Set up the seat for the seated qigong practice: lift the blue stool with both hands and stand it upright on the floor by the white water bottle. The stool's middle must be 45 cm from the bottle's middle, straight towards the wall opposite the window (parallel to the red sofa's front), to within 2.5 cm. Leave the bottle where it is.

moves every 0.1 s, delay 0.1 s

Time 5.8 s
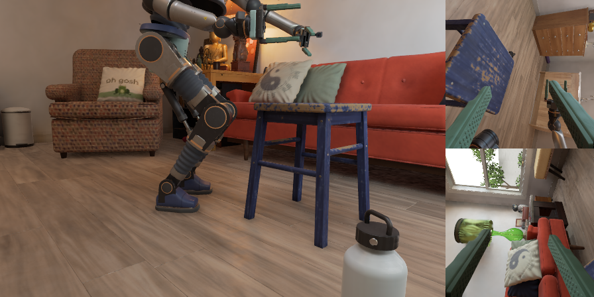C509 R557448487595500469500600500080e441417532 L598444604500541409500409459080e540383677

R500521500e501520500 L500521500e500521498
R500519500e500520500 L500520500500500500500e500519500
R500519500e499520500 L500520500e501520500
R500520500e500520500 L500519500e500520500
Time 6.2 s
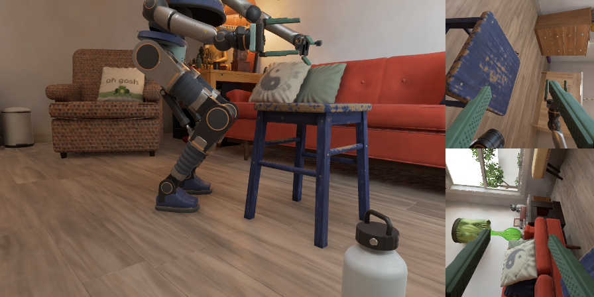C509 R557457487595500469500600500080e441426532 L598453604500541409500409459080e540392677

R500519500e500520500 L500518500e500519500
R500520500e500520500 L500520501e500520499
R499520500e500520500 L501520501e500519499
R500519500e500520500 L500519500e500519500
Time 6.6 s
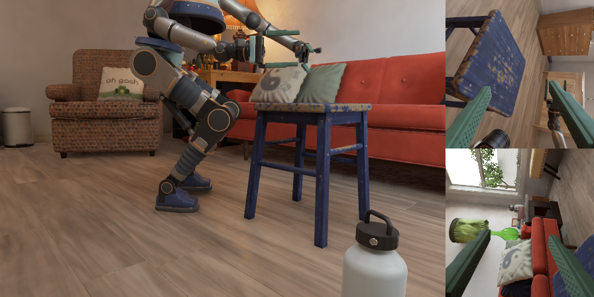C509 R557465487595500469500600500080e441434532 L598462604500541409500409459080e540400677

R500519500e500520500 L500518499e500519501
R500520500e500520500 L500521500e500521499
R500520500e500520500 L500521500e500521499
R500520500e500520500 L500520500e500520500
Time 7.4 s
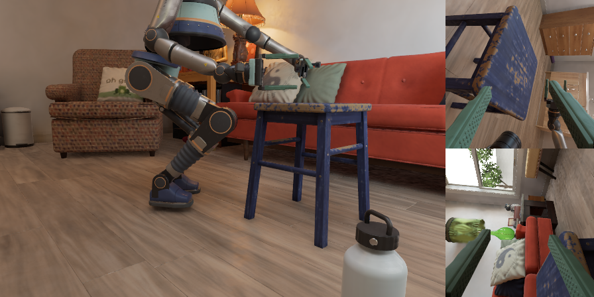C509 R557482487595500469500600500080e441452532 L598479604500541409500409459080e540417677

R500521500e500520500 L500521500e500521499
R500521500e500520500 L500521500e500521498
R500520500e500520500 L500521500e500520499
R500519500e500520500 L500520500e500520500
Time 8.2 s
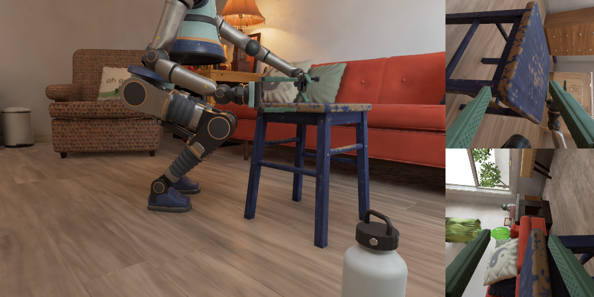C509 R557500487595500469500600500080e441469532 L598496604500541409500409459080e540435677

R500519500e500520500 L500520500e500520500
R500517500e499520500 L500517500e500518502
R500514500e497519500 L500514501e501516505
R500509500e498513500 L500509501e500511504
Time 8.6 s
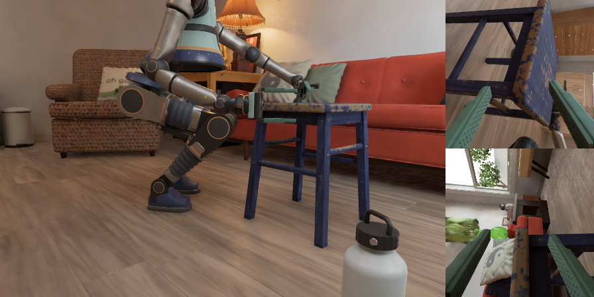C509 R557507487595500469500600500080e441478532 L598504604500541409500409459080e540443678

R500505500e499506499 L500505500e500506501
Re500501500
R500501500
hold
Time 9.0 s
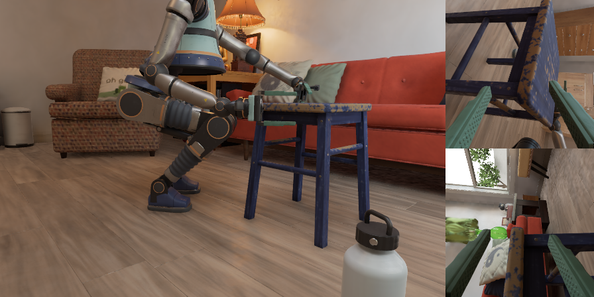C509 R557509487595500469500600500080e440479532 L598505604500541409500409459080e540444678

hold
hold
R508500501 L497502493
R518499502500500500495 L493504487500500500495
R524499503 L491506482
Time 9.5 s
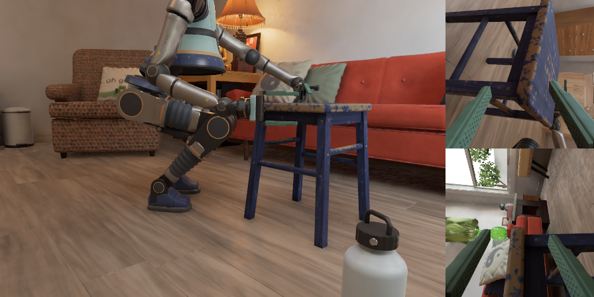C509 R561508488595500469500600500075e443480532 L597506601500541409500409459078e539445678

R527499503500500500494 L491507480499500500492
R528499503 L491507477
R526500503 L492507478
R520500502 L493505482
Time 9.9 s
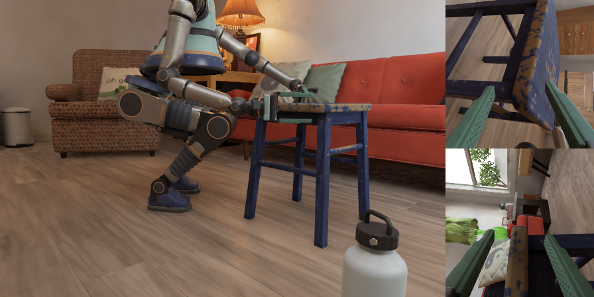C509 R573508489595500469500600500069e453483532 L593509592500540408500408460070e539447675

R512500501 L496503489
R506500501 L498502495
R502500501500500500497 L499501498500500500497
R500500500500500500497 L500500500
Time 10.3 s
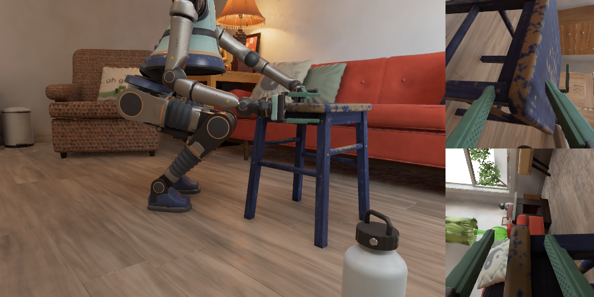C509 R576508489595500469500600500066e456484533 L592510589500540408500408460067e539448674

R499500500500500500460 L500500500500500500460
R499500500500500500460 L500500500500500500460
R500500500500500500460 L500500500500500500460
R500500500500500500460 L500500501500500500460
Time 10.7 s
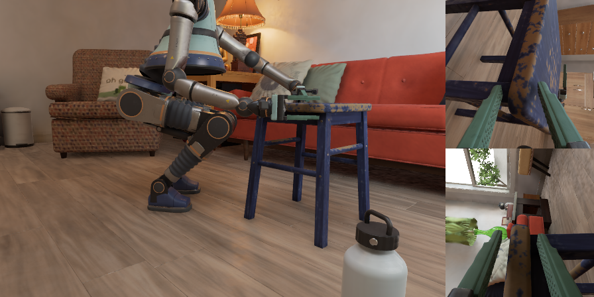C509 R576508489595500469500600500039e456484533 L592509588500540408500408460040e539448674

R500500500500500500461 L500500501500500500460
hold
hold
hold
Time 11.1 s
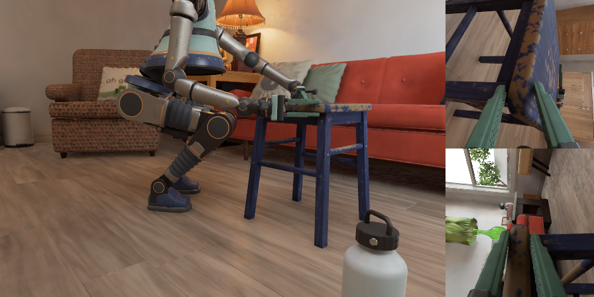C509 R576508489595500469500600500028e456484533 L592509588500538408500408462038e538449674

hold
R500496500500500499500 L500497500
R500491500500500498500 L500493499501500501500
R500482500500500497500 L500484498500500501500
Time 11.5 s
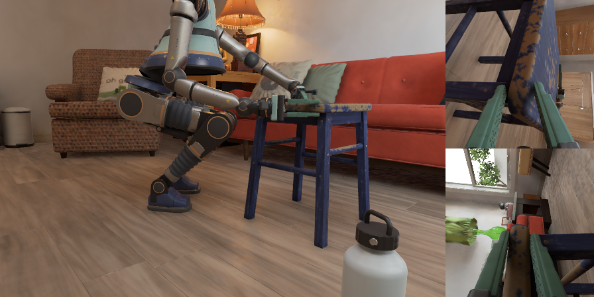C509 R576508489595500469500600500028e456484533 L592509589500538408500408462038e538449675

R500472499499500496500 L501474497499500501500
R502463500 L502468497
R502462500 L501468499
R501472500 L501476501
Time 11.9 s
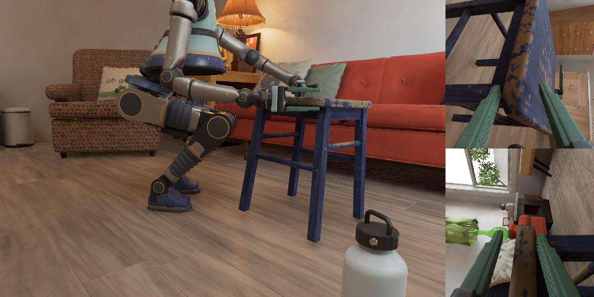C509 R576499489595501469499600500060e453483532 L592499588500538407501407462065e540443680

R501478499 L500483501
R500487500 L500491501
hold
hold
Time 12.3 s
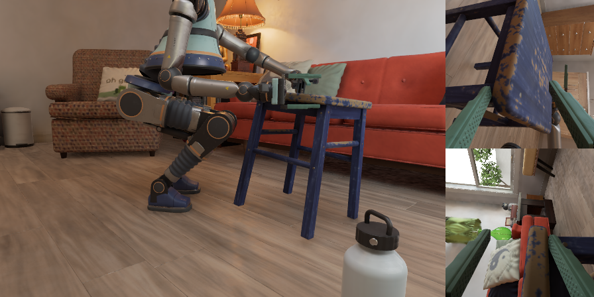C509 R576495489595499469501600499080e453483532 L592496588500538407500407462080e540441681

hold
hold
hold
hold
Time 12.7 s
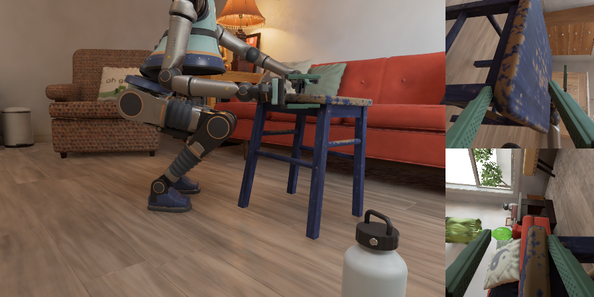C509 R576495489595499469501600499068e453483532 L592496588500538407500407462069e540441682

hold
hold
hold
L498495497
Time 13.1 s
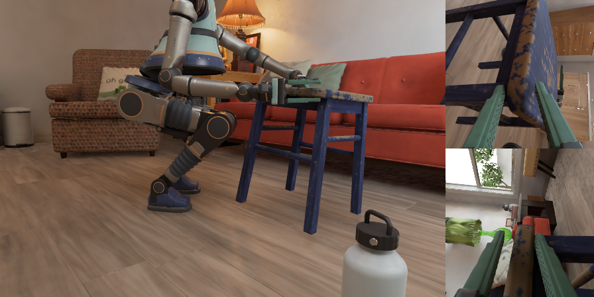C509 R576495488595499468501600499033e453483532 L592496589500538408501408462035e540441682

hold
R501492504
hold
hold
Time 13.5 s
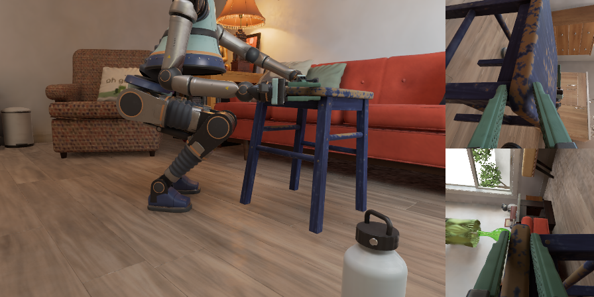C509 R576495488595500468500600500028e453483532 L592496589500537407500407463035e540441682

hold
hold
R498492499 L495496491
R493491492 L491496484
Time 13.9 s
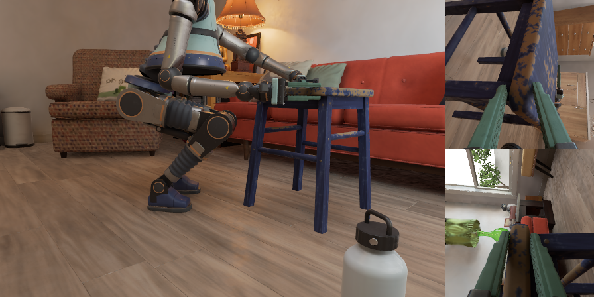C509 R575495488595500468500600500028e452483531 L592496588500537407500407463035e540441682

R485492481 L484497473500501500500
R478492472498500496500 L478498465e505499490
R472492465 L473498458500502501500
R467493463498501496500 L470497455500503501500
